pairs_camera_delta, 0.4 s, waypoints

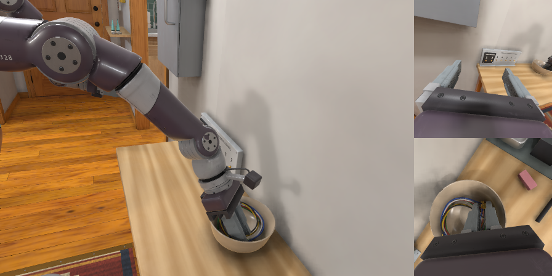R 74 207 600, 40 88 23, -40 40 -82, 16. L -288 -172 989, 97 20 15, 6 42 -90, 94. Base. Camera 499, 7 -89 -45

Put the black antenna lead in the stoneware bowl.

R: position x=-2 y=-18 z=-7 grip=+6 | L: position x=+0 y=+0 z=+0 rotation rx=+0.2 ry=+0.2 rz=+0.1 | base forward=+0 left=+0 turn_left=+0.0
